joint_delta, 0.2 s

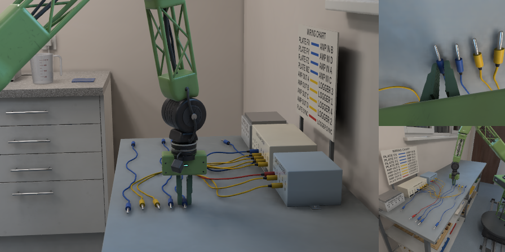R joints 9 43 127 0 10 115, 680 -103 0, -1 0 -100, -83 56 1, 12. Torso joints 658. Base. Camera -197 -1272 538, 59 77 -22, 79 -61 -1

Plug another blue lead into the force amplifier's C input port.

R497466493499538460488 B500500500
